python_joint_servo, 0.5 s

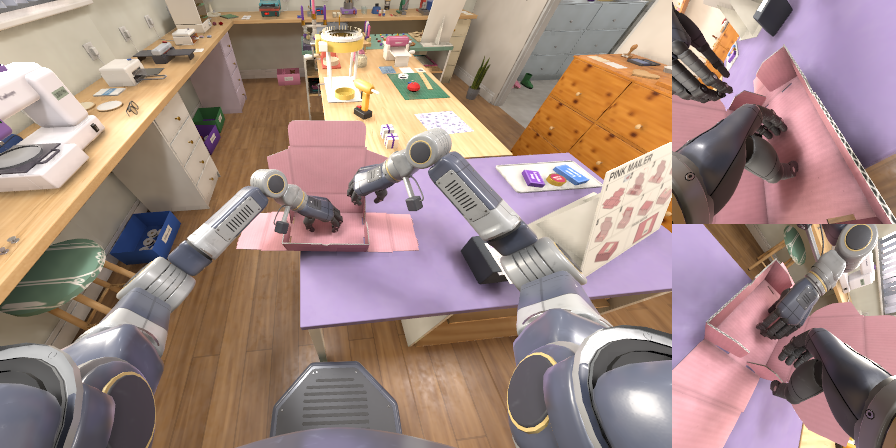R joints 35 65 -64 86 72 -77 -54, 557 -106 917, 35 -12 -93, 8 99 -10, 34, tips 15 22 124, 21 71 126, 4 71 126, -12 73 121, -28 75 110. L joints 26 55 -66 74 75 -70 -57, 534 29 818, 14 -1 -99, -3 100 -1, 53, tips 14 -16 124, 21 -83 125, 4 -84 125, -13 -85 122, -28 -87 109. Torso joints 520. Base. Head -2 51. Camera 106 -3 1376, 62 -2 -78, -3 -100 0
right.servo_j([0.619, 1.131, -1.109, 1.505, 1.254, -1.344, -0.934])
right.gripper.move(0.034)
right.move_thumb(0.015, 0.022, 0.124)
right.move_index(0.021, 0.071, 0.126)
right.move_middle(0.004, 0.071, 0.126)
right.move_ring(-0.012, 0.073, 0.121)
right.move_little(-0.028, 0.075, 0.110)
left.servo_j([0.457, 0.961, -1.155, 1.291, 1.312, -1.224, -0.992])
left.gripper.move(0.053)
left.move_thumb(0.014, -0.016, 0.124)
left.move_index(0.021, -0.083, 0.125)
left.move_middle(0.004, -0.084, 0.125)
left.move_ring(-0.013, -0.085, 0.122)
left.move_little(-0.028, -0.087, 0.109)
torso.move(0.520)
base.move(0.000, 0.000, 0.000)
head.move(-0.027, 0.896)

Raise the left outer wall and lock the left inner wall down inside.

right.servo_j([0.671, 0.996, -1.209, 1.525, 1.103, -1.149, -1.020])
right.gripper.move(0.027)
right.move_thumb(0.015, 0.025, 0.124)
right.move_index(0.021, 0.069, 0.126)
right.move_middle(0.004, 0.070, 0.126)
right.move_ring(-0.013, 0.070, 0.121)
right.move_little(-0.028, 0.073, 0.110)
left.servo_j([0.457, 0.949, -1.161, 1.269, 1.311, -1.218, -1.014])
left.gripper.move(0.058)
left.move_thumb(0.015, -0.011, 0.125)
left.move_index(0.021, -0.083, 0.126)
left.move_little(-0.027, -0.087, 0.109)
torso.move(0.519)
